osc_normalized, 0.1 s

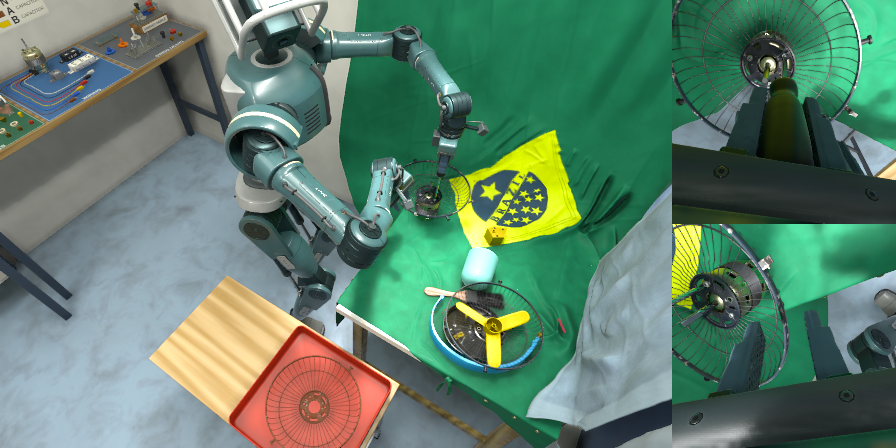R 383 -61 895, 28 30 -91, -62 -67 -41, 35. L 495 24 980, 0 -1 -100, -16 -99 1, 29. Base. Camera 328 -888 1820, -11 61 -78, 99 14 -4

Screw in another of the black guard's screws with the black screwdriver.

[0.000, 0.000, 0.000, 0.000, 0.000, 0.000, 0.37, -0.003, -0.002, 0.003, 0.006, 0.000, 0.354, 1.00, 0.000, 0.000, 0.000]
